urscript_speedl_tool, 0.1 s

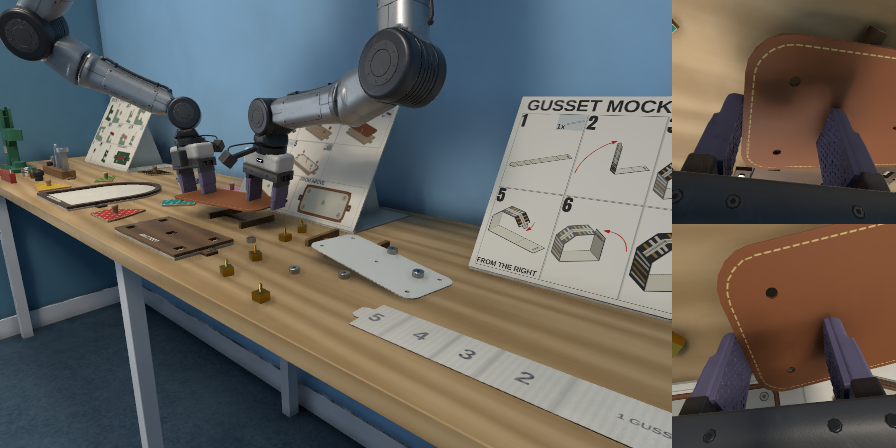R -151 215 959, -14 99 10, -82 -17 55, 58. L -325 215 1067, 12 99 -9, 82 -15 -55, 59. Base. Camera 275, 0 27 96, 100 1 0

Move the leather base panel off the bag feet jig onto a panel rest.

speedl(in_tool([0.008, -0.003, 0.066, 0.00, -0.07, 0.44]), a=5) # right
rq_move(104) # right
speedl(in_tool([0.078, -0.025, 0.063, 0.00, -0.07, 0.44]), a=5) # left
rq_move(102) # left
set_base([0.000, 0.000, 0.00])
